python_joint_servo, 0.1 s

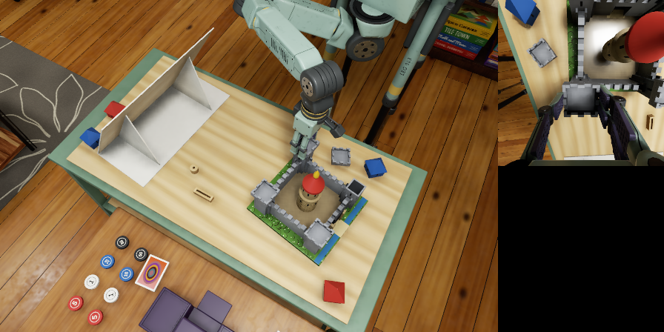R joints 55 112 -72 116 -63 96 -22, 620 59 150, 0 0 -100, 100 -5 0, 53. Torso joints 601. Base. Camera 1125 260 985, -38 -29 -88, -61 79 0
arm.servo_j([0.963, 1.952, -1.254, 2.017, -1.092, 1.671, -0.385])
arm.gripper.move(0.053)
torso.move(0.601)
base.move(0.000, 0.000, 0.000)

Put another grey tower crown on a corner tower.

arm.servo_j([0.963, 1.942, -1.265, 2.029, -1.102, 1.658, -0.380])
arm.gripper.move(0.042)
